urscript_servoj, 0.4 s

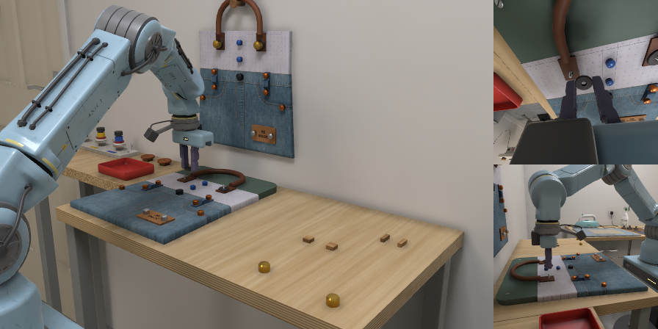R joints -8 48 23 72 -40 75 12, 646 212 62, 0 0 -100, -1 -100 0, 23. Torso joints 461. Camera -172 -667 393, 74 62 -27, 64 -77 -1
servoj([-0.1401, 0.8403, 0.3931, 1.2593, -0.6913, 1.3023, 0.2026])
rq_move(173)
set_torso([0.461])

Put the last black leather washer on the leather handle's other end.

servoj([-0.1790, 0.8681, 0.3865, 1.2192, -0.6944, 1.3131, 0.2219])
rq_move(255)
